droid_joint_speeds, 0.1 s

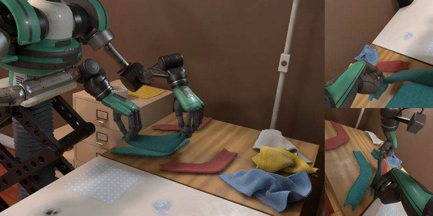R joints 47 61 -61 142 26 -73 59, 407 -109 260, 8 2 -100, 95 29 8, 0, tips 15 44 122, 21 56 125, 4 55 124, -12 53 122, -27 55 109. L joints 49 13 -42 97 27 -81 15, 557 -17 265, 0 0 -100, -85 53 0, 0, tips 19 -49 121, 27 -58 126, 4 -52 124, -13 -50 122, -27 -52 109. Torso joints 201. Base. Camera 790 -959 670, -29 90 -33, 94 33 7

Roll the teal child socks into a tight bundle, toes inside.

[0.01, -0.01, 0.01, -0.12, 0.07, 0.09, -0.06, 1.00, 0.000, 0.000, 0.000, 0.000, 0.000, 0.000, 0.000, 0.000, 0.000, 0.000, 0.000, 0.000, 0.000, 0.000, 0.000, 0.05, -0.06, -0.01, -0.17, 0.01, 0.05, -0.04, 1.00, 0.000, 0.000, 0.000, 0.000, 0.000, 0.000, 0.000, 0.000, 0.000, 0.000, 0.000, 0.000, 0.000, 0.000, 0.000, 0.000, -0.153, -0.006, 0.30]
